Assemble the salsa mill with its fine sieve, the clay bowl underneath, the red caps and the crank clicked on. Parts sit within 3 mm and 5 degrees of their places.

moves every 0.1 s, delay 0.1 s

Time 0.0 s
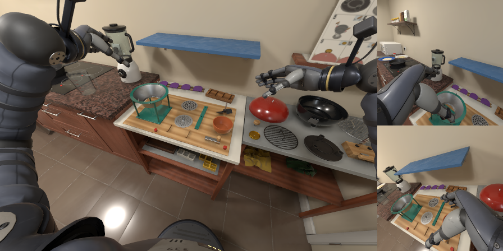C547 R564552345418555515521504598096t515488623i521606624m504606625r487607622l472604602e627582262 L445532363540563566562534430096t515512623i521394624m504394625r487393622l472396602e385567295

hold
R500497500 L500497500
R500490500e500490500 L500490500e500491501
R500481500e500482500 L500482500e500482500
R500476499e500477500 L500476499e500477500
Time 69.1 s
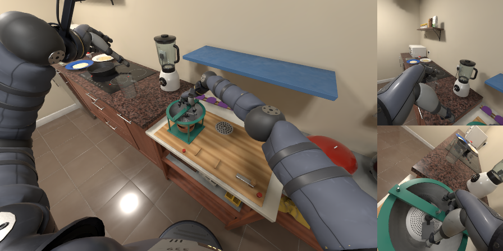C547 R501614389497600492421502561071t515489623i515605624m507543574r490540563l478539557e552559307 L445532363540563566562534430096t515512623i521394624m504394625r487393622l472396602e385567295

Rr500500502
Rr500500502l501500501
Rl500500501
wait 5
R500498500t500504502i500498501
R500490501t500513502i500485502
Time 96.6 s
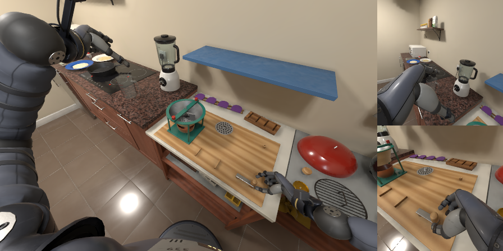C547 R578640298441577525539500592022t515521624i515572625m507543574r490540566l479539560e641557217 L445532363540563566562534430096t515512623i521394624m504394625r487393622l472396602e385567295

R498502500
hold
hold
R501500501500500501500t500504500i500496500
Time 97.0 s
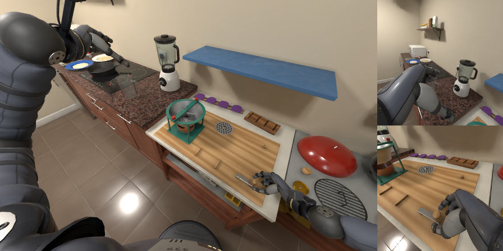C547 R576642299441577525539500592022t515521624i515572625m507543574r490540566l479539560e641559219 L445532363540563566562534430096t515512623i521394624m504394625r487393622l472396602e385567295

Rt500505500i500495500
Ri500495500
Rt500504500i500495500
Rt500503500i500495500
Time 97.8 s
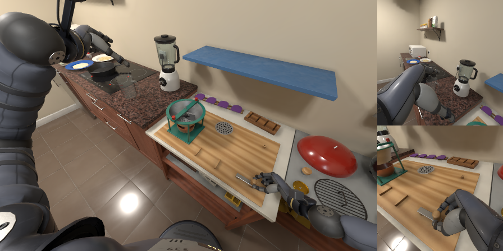C547 R576642299441576525539500592010t515529624i515563626m507543574r490540566l479539560e641559219 L445532363540563566562534430096t515512623i521394624m504394625r487393622l472396602e385567295

Rt501515495i502485494m500500497r500500497l501500497
Rt502522493i503481492
Rm500500497r500500497l501501497
Rt502521493m500500497r500500497l501500497
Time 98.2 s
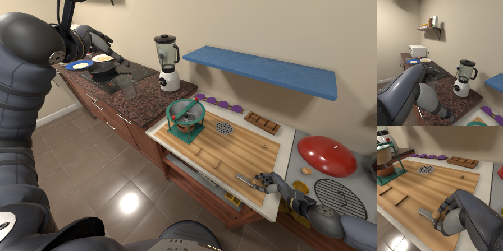C547 R576642299441576525539500592008t515529624i516560625m507544572r490540564l479539557e641559219 L445532363540563566562534430096t515512623i521394624m504394625r487393622l472396602e385567295

Rt502521493i503481493m500500497r500500497l500500498
Rm500500497r500500497l500500498
hold
Rm500500497r500501497l500501498
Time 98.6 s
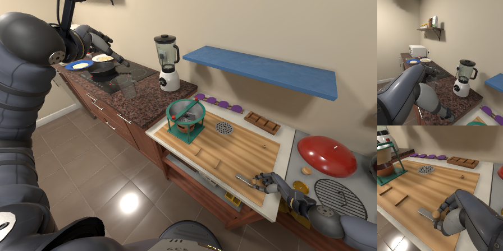C547 R576642299441576525539500592007t515530624i515561625m507544568r491540560l479539554e641559219 L445532363540563566562534430096t515512623i521394624m504394625r487393622l472396602e385567295

hold
Rm500500497r499501498l500501498
hold
R500497500m500501498r499501499l500501499
R500490500
R498483502
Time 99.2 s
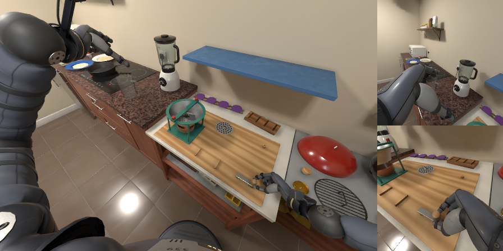C547 R576642299441576525539500592007t515530624i515561625m507544564r490541557l478541552e641559219 L445532363540563566562534430096t515512623i521394624m504394625r487393622l472396602e385567295

R496476507r500502499
R490471516
R482469527500501500500
R476470534500502500500
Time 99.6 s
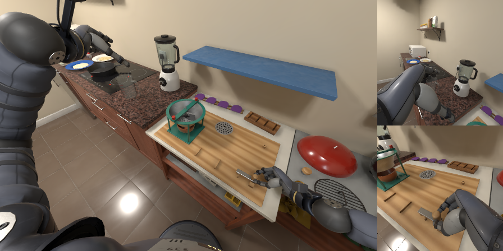C547 R574632302441576526539500592008t515530624i515561625m507545563r490543556l478541551e641557218 L445532363540563566562534430096t515512623i521394624m504394625r487393622l472396602e385567295

R473471536e500505542
R471472536500502500500
R471472536500502500500
R470473536500502500500
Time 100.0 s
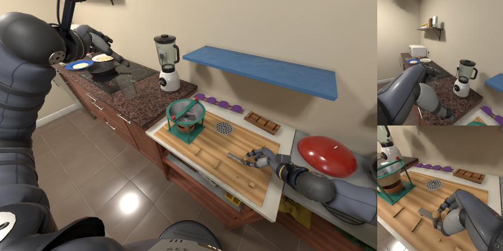C547 R563620317441576527542500591008t515530624i515561625m507545563r490543556l478541551e641559234 L445532363540563566562534430096t515512623i521394624m504394625r487393622l472396602e385567295

R469473536500502500500
R469475537500502500500
R468476537501502500500e479491552
R468476537501502500500
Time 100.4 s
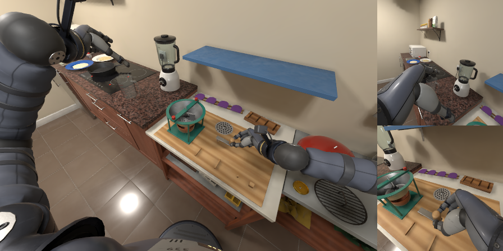C547 R550609333442577528544500590008t515530624i515561625m507545563r490543556l478541551e635559256 L445532363540563566562534430096t515512623i521394624m504394625r487393622l472396602e385567295

R467477536500502500500
R467479536500502500500
R467481537501502500500e467490541
R466482538501502500500
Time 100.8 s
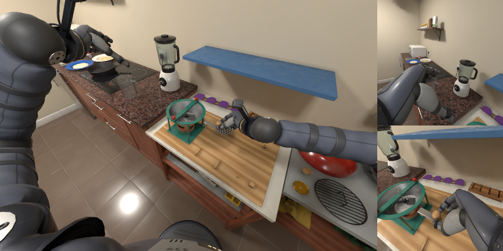C547 R536599349443576530546500589008t515530624i515561625m507545563r490543556l478541551e624555276 L445532363540563566562534430096t515512623i521394624m504394625r487393622l472396602e385567295

R465484538500502500500
R466488537500502500500
R469493535501502500500e463497527
R474497529501502500500e468498521
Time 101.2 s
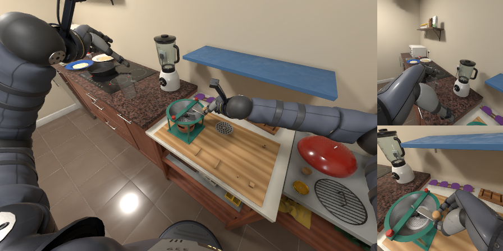C547 R521593365444577531549500587008t515530624i515561625m507545563r490543556l478541551e608552292 L445532363540563566562534430096t515512623i521394624m504394625r487393622l472396602e385567295

R481500521e474500515
R488502513e486503508
Re494501503
hold
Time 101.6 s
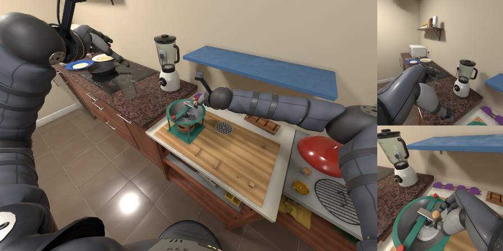C547 R513593375445577533550500586008t515530624i515561625m507545563r490543556l478541551e597552299 L445532363540563566562534430096t515512623i521394624m504394625r487393622l472396602e385567295

hold
hold
hold
R500503498502501502500
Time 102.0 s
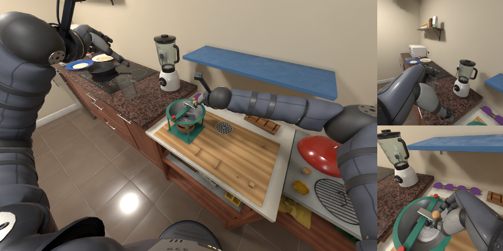C547 R512592375444576533550499586008t515530624i515561625m507545563r490543556l478541551e597551299 L445532363540563566562534430096t515512623i521394624m504394625r487393622l472396602e385567295

R500506497504501503500
R500506497504500502500
R500505498
R500505499
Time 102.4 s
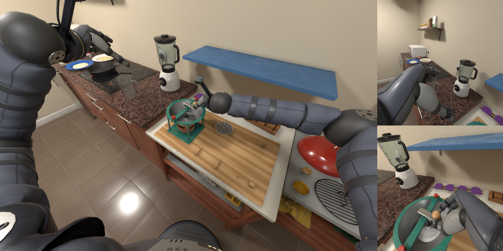C547 R512594374443573536551497586008t515530624i515561625m507545563r490543556l478541551e598554298 L445532363540563566562534430096t515512623i521394624m504394625r487393622l472396602e385567295

R500506500
R500508500
R500510500
hold
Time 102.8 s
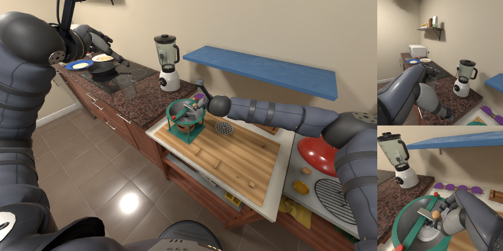C547 R512597374443573536551497586008t515530624i515561625m507545563r490543556l478541551e598556298 L445532363540563566562534430096t515512623i521394624m504394625r487393622l472396602e385567295

hold
R500500499
hold
Rt502515496i502485495
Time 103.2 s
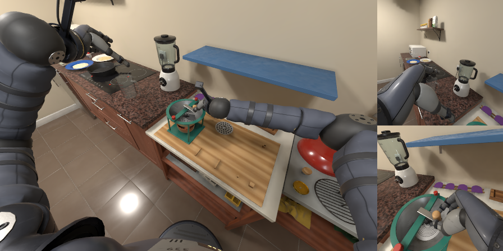C547 R512599374443573537551497586008t515530624i515561625m507545563r490543556l478541551e598557298 L445532363540563566562534430096t515512623i521394624m504394625r487393622l472396602e385567295

Rt501505499i501495499
Rt500499500i500501500
Rt500498500i500502500
Rt500497500i500503500
